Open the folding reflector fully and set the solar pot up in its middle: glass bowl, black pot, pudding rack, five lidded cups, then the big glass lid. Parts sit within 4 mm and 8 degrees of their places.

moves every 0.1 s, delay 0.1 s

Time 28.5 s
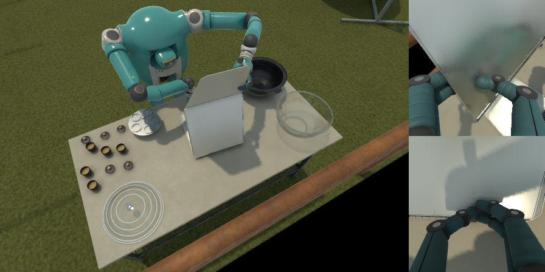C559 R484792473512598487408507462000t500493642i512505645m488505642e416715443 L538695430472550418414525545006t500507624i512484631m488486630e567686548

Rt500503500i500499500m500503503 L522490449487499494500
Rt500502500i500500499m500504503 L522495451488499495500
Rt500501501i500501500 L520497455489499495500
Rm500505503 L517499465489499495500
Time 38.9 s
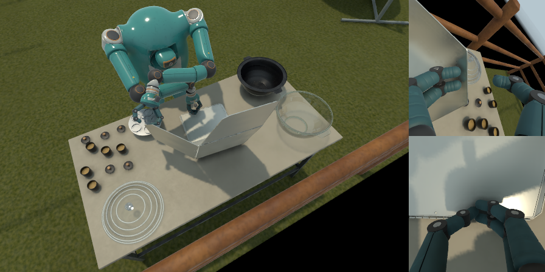C559 R484793473512598486408506462000t500495642i512506644m488504642e416715443 L431712394483541410421440488046t500532629i512469630m488469630e504709481

Li500501501m500501501
hold
Lt500501500
L496498498t500495500i500505501m500505501e499494498
L492493500e499485496
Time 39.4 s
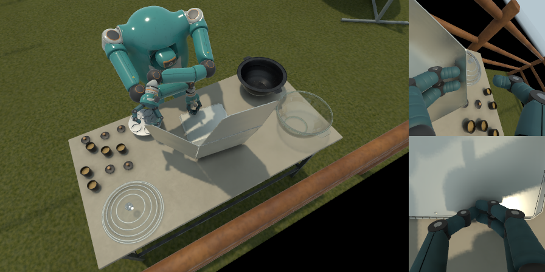C559 R484793473511598486408505462000t500495642i512506644m488505642e416715443 L431712393483541410421440488047t500532629i512468630m488468630e503709481

L492485506499499500500e502475495
L498480514500497500500i500505500m500505500e505471495
L517486519501494499500i500501500m500501500e516482501
L540497519500492498500t500497499i500502499m500502499
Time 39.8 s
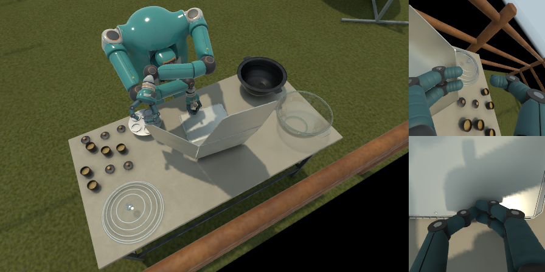C559 R484793473512598486408506462000t500495642i512506644m488504642e416715443 L429705398487541410421440485038t500527629i512473631m488473630e506698479

L554507516500490497500t500500499m500501500
L558511511500489497500t500498499i500503499m500503499
L557513504500488497500t500502500i500500501m500500501e532495513
L557515496501486497500t500499500i500501500m500501500e527490511
